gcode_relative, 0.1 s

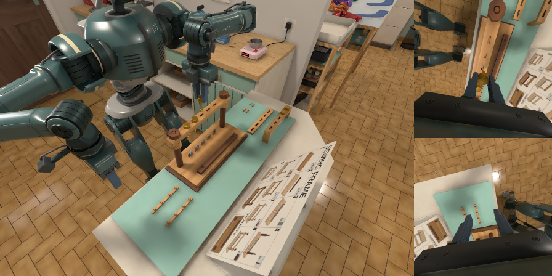R 373 -371 242, 0 0 -100, -100 0 0, 48. L 381 0 292, 0 0 -100, 100 -1 0, 23. Base. Camera 762 -433 712, -43 52 -74, 78 62 -2

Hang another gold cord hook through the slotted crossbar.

T2 G91 G1 X-0.3 Y0.1 Z-0.7 A0.0 B0.0 C0.0 S0.0
